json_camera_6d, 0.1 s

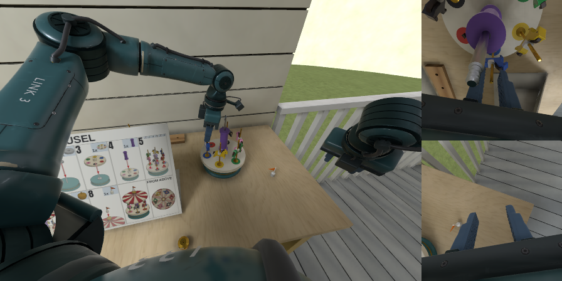R 351 61 392, 39 42 82, 68 47 -56, 46. L -12 -18 539, -18 75 63, -5 64 -77, 21. Base. Head 20 40. Camera 500, 0 -77 -64
{"right": {"position": [0.351, 0.061, 0.392], "rotation": [0.620, -0.778, 0.102, 0.682, 0.469, -0.562], "gripper": 0.046}, "left": {"position": [-0.012, -0.018, 0.539], "rotation": [0.982, 0.171, 0.084, -0.046, 0.638, -0.769], "gripper": 0.021}, "base": [0.000, 0.000, 0.000], "head": [0.350, 0.697]}

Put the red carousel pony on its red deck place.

{"right": {"position": [0.351, 0.061, 0.391], "rotation": [0.620, -0.778, 0.102, 0.682, 0.469, -0.562], "gripper": 0.046}, "left": {"position": [-0.013, -0.035, 0.527], "rotation": [0.981, 0.182, 0.071, -0.063, 0.638, -0.768], "gripper": 0.030}, "base": [0.000, 0.000, 0.000], "head": [0.349, 0.697]}
